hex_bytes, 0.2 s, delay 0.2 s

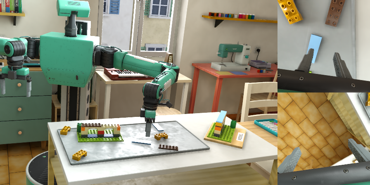R -528 514 1492, 1 100 0, 100 -1 -9, 110. L 104 653 1490, 0 100 0, 2 0 -100, 46. Base. Camera 1514, 3 29 96, 100 -9 0

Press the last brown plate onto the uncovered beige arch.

8008008008008008000009E08338707FD7FF860953800800800
